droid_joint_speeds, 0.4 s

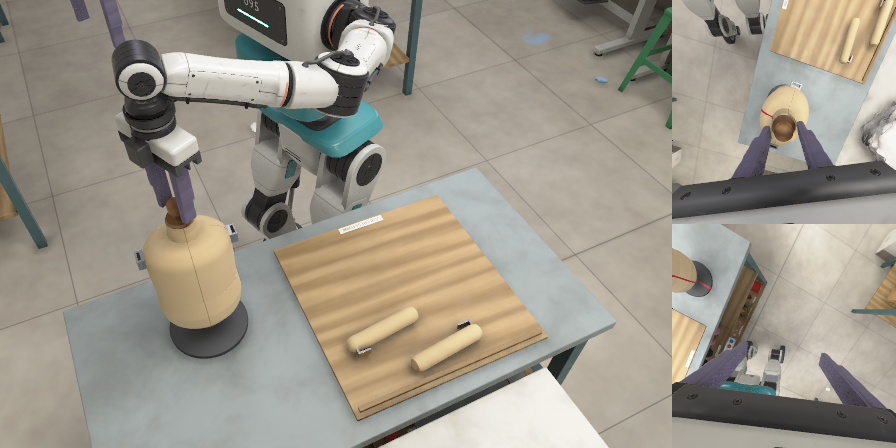R joints 142 31 -113 91 -47 97 -127, 412 -157 428, 0 0 -100, 0 -100 0, 128. L joints 110 34 -89 59 -82 109 -148, 564 293 358, 0 0 -100, -10 100 0, 46. Torso joints 379. Base. Camera 865 951 1078, -47 -46 -75, -70 71 0

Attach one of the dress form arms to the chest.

[0.00, -0.01, 0.00, -0.01, 0.01, 0.01, 0.00, 0.00, 0.35, 0.09, -0.33, 0.09, 0.29, 0.01, 0.10, 0.64, -0.003, 0.000, 0.000, 0.000]
